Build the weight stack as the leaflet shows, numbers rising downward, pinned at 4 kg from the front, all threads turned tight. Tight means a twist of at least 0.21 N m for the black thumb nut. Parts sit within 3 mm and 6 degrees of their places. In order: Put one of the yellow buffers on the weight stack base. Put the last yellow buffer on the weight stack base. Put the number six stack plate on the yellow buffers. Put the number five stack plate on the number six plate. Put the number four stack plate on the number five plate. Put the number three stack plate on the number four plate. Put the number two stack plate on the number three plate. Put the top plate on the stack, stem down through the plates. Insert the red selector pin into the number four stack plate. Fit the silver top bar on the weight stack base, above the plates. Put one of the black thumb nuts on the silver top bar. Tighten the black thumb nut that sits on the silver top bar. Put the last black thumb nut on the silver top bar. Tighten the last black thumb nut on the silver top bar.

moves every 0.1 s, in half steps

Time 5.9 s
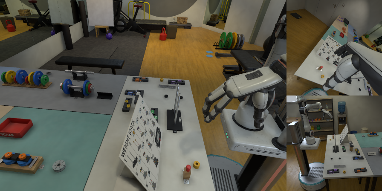C534 R577600361500600500402500519136t521485675i530648677m506649678r482650673l460647646e662542450

R499498503
hold
Ri501500500m501500500r500485502l500497502
R502500503i503500500m502500500r501441491l502469509
Ri503500500m503500500r502417458l509424494
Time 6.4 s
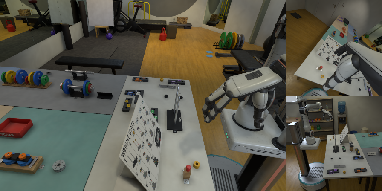C534 R577600361500600500402500519136t521485675i532648677m507649678r483605669l462624654e662542450

Rr503432425l510415454
Rr502470436l506448436
Rl501487452
Rr501500492l500501482
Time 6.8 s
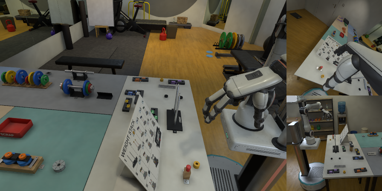C534 R577600361500600500402500519136t521484675i533648677m509649678r485557596l469554590e662542450

Rr501500497l501500496
R499502503l501500497
R499512503l501500497e500514500
R502526503e500530500
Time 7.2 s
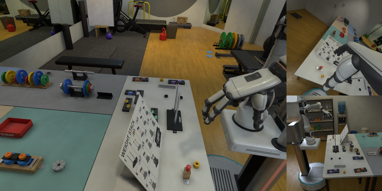C534 R577602361500600500402500519136t521484675i533648677m509649678r486557594l470554586e662543450

R502538503l500501498e500540500
R501546502e500542500
R499552503e500542500
R499546503e500542500
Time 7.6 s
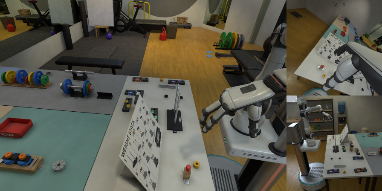C534 R577613361500600500402500519136t521484675i533648677m509649678r486557594l470555585e662552450

R502540503e501542502
R502536503e501540502
R501538502e500540500
R499536503e499540498
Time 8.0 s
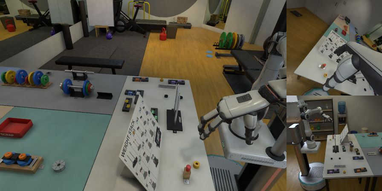C534 R577622361500600500402500519136t521484675i533648677m509649678r486557594l470555585e662561450

R499538503e500540500
R499540503e500540500
R501540502e500540500
R501538502e500540500
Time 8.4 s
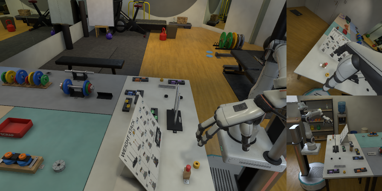C534 R577631361500600500402500519136t521484675i533648677m509649678r486557594l470555585e662570450

R502534503e500540500
R499526503e500540500
R499514503e500528500
hold
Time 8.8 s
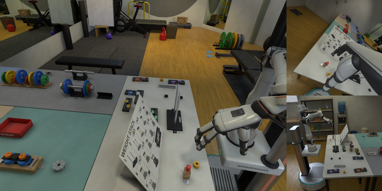C534 R577636361500600500402500519136t521484675i533648677m509649678r486557594l470555585e662578450

hold
hold
R501500502
hold
R500502504498502501500t500505501i501492501m500494500
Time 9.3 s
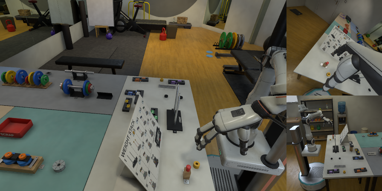C534 R577636361500600500402500519136t521484675i533648677m509649678r486557594l470555585e662578450

R500506509498506501500t500511501i501486501m500489500
R500512516497512502500t500512501i500487500m500488500
R499520523493518504500t500513500i500489500m500488500
R500526528491524508500t500512500i500488500m500488500
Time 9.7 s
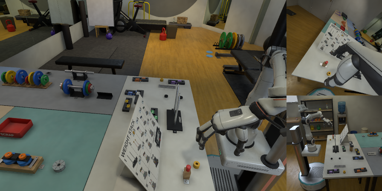C534 R577639365497600496405499530110t522501677i534630678m509633678r486557594l470555585e663578452

R500532532491530508500t500512500i500488500m500488500
R501536534491532508500t500513500i500488500m500488500
R502538536491532508500t500512500i500488500m500488500
R503538533491530508500t500511500i500488500m500488500
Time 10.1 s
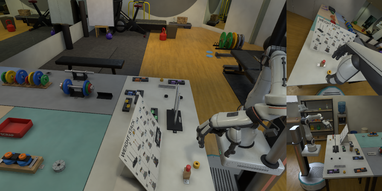C534 R576646370490599490413497549081t522515677i534616678m509619678r486557594l470555585e665579455

R503538533492530509500t500510500i500488500m500488500
R504538532491532508500t500510500i500495500m500488500
R504538532491532508500t500509500i500495500m500495500
R503540530491532508500t500502500i500497500m500495500
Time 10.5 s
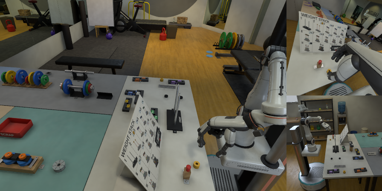C534 R576656378479597485430496571055t522528677i534604678m509605678r486557594l470555585e665579457

R503538530491530508500t500503500
R503538530491530508500t500501500m500498500
R503536530491532508500t500510498i500495499m500496498r499501497l501501497
R503540526493530508500t500501500i500499500m500499500r500501500l501500500
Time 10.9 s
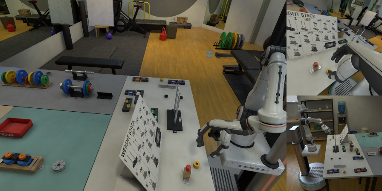C534 R577664384469594483449499586046t522533676i534600678m509601677r486557592l470556583e665579456

R501548522493526508500t500506499i500497499m500496499r500501499l500500499
R503548517494520506500t500497501i500502501m500502501r500500502l500500501
R501536511
R500520504500502500500
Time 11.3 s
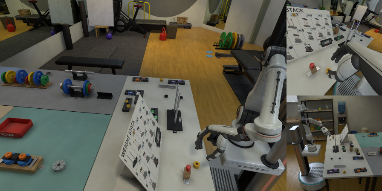C534 R576674387464592484459500591049t522532677i534602678m509602678r486557594l470556584e663578453

Ri500501500
R501502502
R501500502
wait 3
R500498504
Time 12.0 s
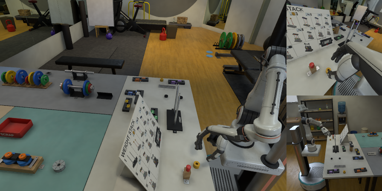C534 R577674387464592484459500591050t522531677i534602678m509602678r486557594l470556584e663578452

hold
hold
hold
R497508499
R493522499
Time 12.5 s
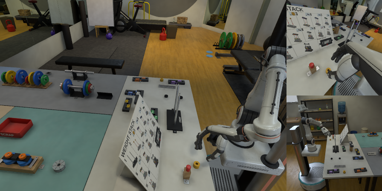C534 R576675387464592484459500591050t522531677i534602678m509602678r486557594l470556584e663578452

R486542499
R482554497
R485556497
R491548500497502499500
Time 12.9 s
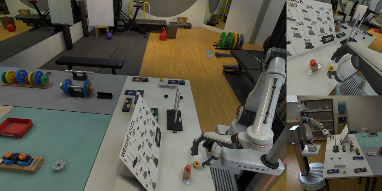C534 R573686386464592485460500591050t522531677i534602678m509602678r486557594l470556584e659578445

R497540502
R498532501500500500500
R501528502
R501522502
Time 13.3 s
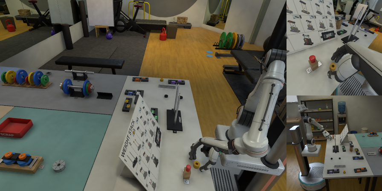C534 R572693386464592485460500592050t522531677i534602678m509602678r486557594l470556584e656578440

R501510502
R501502502
hold
hold
Rt500505500i500494500m500495500
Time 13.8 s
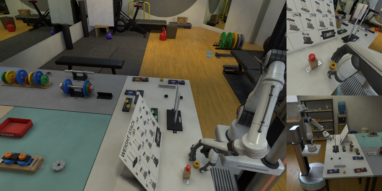C534 R572695386464592484460500592050t522531677i534602678m509602678r486557594l470556584e656578439

hold
Rt500505500i500494500m500495500
Rt500504500i500494500m500495500
Rt500504500i500494500m500495500
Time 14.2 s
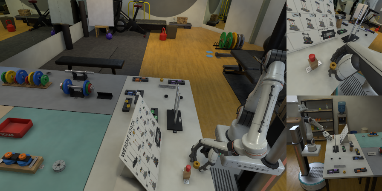C534 R572695386464592484460500592035t522537677i534593678m509595678r486557594l470556584e656578439

Rt499504500i500494500m500495500
Rt499504500i500493500m500495500
Rt500505500i500493500m500495500
Rt500505500i500493500m500495500
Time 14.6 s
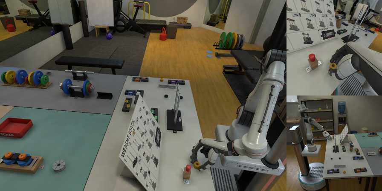C534 R572695386464592484460500592026t521541677i534587679m509590678r486557594l470556584e656578439

Rt500500499i500499499m500495500
Rt501506498i499496498m500498499r500500499
Rt501513497i499494498m500497498r500500496l501500497
Rt502516496i499493498m500496497
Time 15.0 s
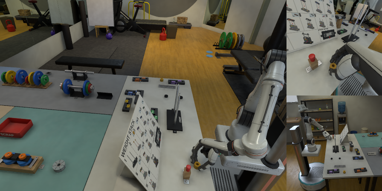C534 R572695386464592484460500592023t521542676i534585678m509588678r486557591l470556583e656578439

Rt501512497m500496498r500500496l501501496
R501494502r500500496l501501496
R501482502m500495498r500500496
R499464503r500501496l500501497
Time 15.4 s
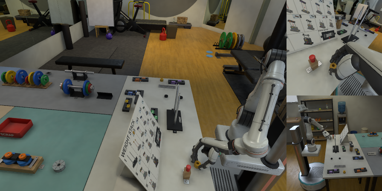C534 R572693386464592484460500592023t521543676i534585678m509588678r486557587l470557578e656578440

R500446504r500501496l500501497
R497430515500504500500t502512497r500501496l500501497
R493418536499512498500t502513497i498492498m500494498r499501496l500501497
R492420558497520499500t502515496i498491497m500493497l500501497
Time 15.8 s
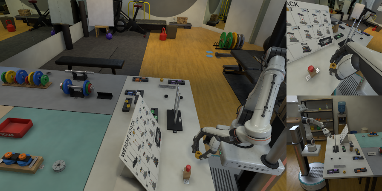C534 R571677391464592485466502594023t521543676i534585678m509588678r486558582l469559574e661578449

R491424572497526499500r499502498
R490432579500530500500r500502498
R488434583501532502500t503515496
R490438584501532502500
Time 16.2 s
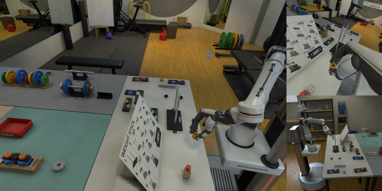C534 R569663406462592491484503599022t521543676i534585678m509588678r486560580l469559572e669579456

R490436584503532501500
R489434582504532502500
R488436580504532502500
R488436580505532501500
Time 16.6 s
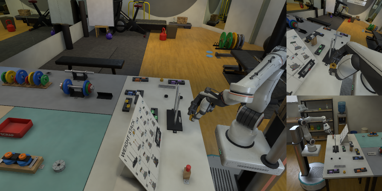C534 R567647427461592501509503600022t521543676i534585678m509588678r486560580l469559572e674580457

R486436580504530500500
R484434581504530500500
R483432579504530500500
R484436576504530500500
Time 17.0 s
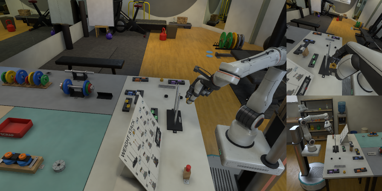C534 R564632444463592510530502595022t521543676i534585678m509588678r486560580l469559572e674580453

R484442573504528500500
R485464559504522500500
R491490540503516501500
R496508521
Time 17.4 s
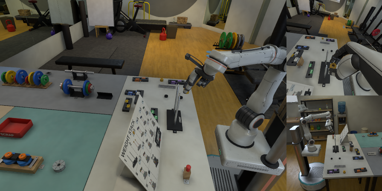C534 R562626455465592515543501590022t521543676i534585678m509588678r486560580l469559572e670579449

R498506508503504501500
R501500502
hold
hold
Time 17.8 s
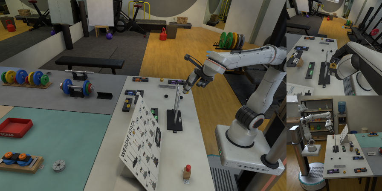C534 R562627456465592517544500590022t521543676i534585678m509588678r486560580l469559572e670579449

R491502508501500502500
R483502514
R478506517503500501500
R477506516
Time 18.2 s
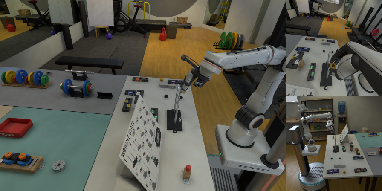C534 R557628459465592518544499590022t521543676i534585678m509588678r486560580l469559572e668578448

R482508513502500503500
R488508511
R494508506
R499508503
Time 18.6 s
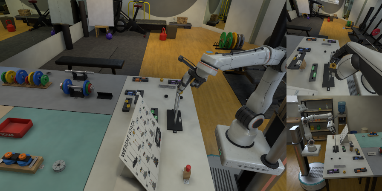C534 R555630460463591519544499590022t521543676i534585678m509588678r486560580l469559572e666578447

R501512502
R501518502
R501522502
R503524501
